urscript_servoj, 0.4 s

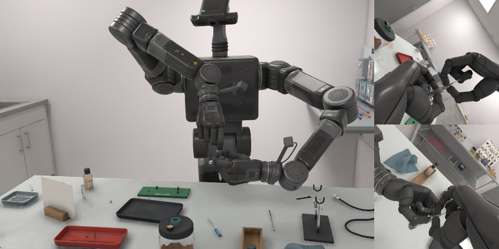R joints 131 16 -128 117 72 -55 104, 445 -36 193, 3 1 -100, 100 3 3, 0, tips 18 36 106, 20 54 108, 6 45 62, -10 43 56, -22 41 51. L joints 78 27 -114 75 -147 -57 -38, 437 -40 177, -65 -73 21, -75 67 2, 0, tips 18 -36 106, 19 -55 108, 7 -45 62, -11 -43 55, -23 -42 51. Torso joints 370. Base. Camera 1378 -71 502, -97 -5 -24, -4 100 -4
servoj([2.2812, 0.2866, -2.2305, 2.0373, 1.2640, -0.9594, 1.8122]) # right
rq_move(255) # right
set_thumb([0.018, 0.036, 0.106]) # right
set_index([0.020, 0.054, 0.108]) # right
set_middle([0.006, 0.045, 0.062]) # right
set_ring([-0.010, 0.043, 0.056]) # right
set_little([-0.022, 0.041, 0.051]) # right
servoj([1.3656, 0.4781, -1.9878, 1.3095, -2.5610, -1.0035, -0.6554]) # left
rq_move(255) # left
set_thumb([0.018, -0.036, 0.106]) # left
set_index([0.019, -0.055, 0.108]) # left
set_middle([0.007, -0.045, 0.062]) # left
set_ring([-0.011, -0.043, 0.055]) # left
set_little([-0.023, -0.042, 0.051]) # left
set_torso([0.370])
set_base([0.000, 0.000, 0.0000])

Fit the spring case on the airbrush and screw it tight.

servoj([2.1694, 0.1941, -2.0872, 1.9272, 1.3980, -1.3567, 2.1004]) # right
set_thumb([0.018, 0.042, 0.103]) # right
set_index([0.020, 0.047, 0.104]) # right
set_middle([0.006, 0.044, 0.063]) # right
set_little([-0.021, 0.041, 0.051]) # right
servoj([1.3663, 0.4792, -1.9872, 1.3118, -2.5604, -1.0021, -0.6563]) # left
set_thumb([0.020, -0.055, 0.095]) # left
set_index([0.024, -0.035, 0.090]) # left
set_little([-0.022, -0.042, 0.050]) # left
set_base([0.000, 0.000, 0.0001])
